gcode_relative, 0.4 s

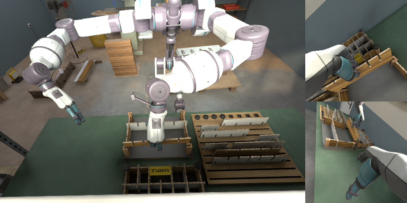R 623 -576 187, 0 0 -100, 66 75 0, 119, tips 21 -14 152, 30 130 154, 6 130 155. L 792 -142 170, -17 2 -99, -99 0 17, 1, tips 21 -47 153, 30 -69 155, 6 -69 155. Base. Camera 1139 -123 772, -70 -4 -71, 1 100 -6

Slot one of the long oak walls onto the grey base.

T2 G91 G1 X-1.1 Y0.3 Z-8.8 A-0.9 B-1.7 C-0.9 S0.0
